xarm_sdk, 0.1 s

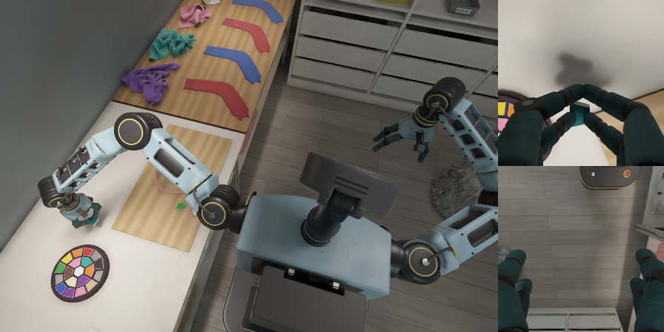R 412 -212 1091, 0 0 -100, 0 100 0, 112, tips 19 -66 131, 19 66 131, -19 66 131, -19 -66 131. L 8 707 861, 5 9 -99, 93 -38 1, 0, tips 19 7 128, 19 -3 128, -19 -13 130, -19 10 130. Base. Camera -174 102 1791, 49 12 -86, 28 -96 2
right.set_servo_cartesian([411.8, -211.6, 1090.8, 180.0, -0.2, -180.0])
right.set_gripper_position(850)
right.move_thumb(18.6, -65.8, 131.2)
right.move_index(18.6, 65.7, 131.2)
right.move_middle(-18.6, 65.7, 131.2)
right.move_ring(-18.6, -65.7, 131.2)
left.set_servo_cartesian([8.3, 706.7, 861.2, 179.6, -6.0, 68.0])
left.set_gripper_position(0)
left.move_thumb(18.6, 6.7, 128.2)
left.move_index(18.6, -3.1, 127.7)
left.move_middle(-18.6, -13.1, 130.0)
left.move_ring(-18.6, 10.4, 129.8)
base.move(0.0, 0.0, 0.0)

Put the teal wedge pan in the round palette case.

right.set_servo_cartesian([411.8, -211.8, 1090.8, 180.0, -0.1, -180.0])
left.set_servo_cartesian([-65.2, 716.5, 860.9, 180.0, -6.2, 56.5])
left.set_gripper_position(1)
left.move_thumb(18.6, -11.8, 117.2)
left.move_index(18.6, 24.4, 107.2)
left.move_middle(-18.6, 20.4, 107.5)
left.move_ring(-18.6, -22.6, 106.8)
base.move(-0.1, 0.0, 0.0)
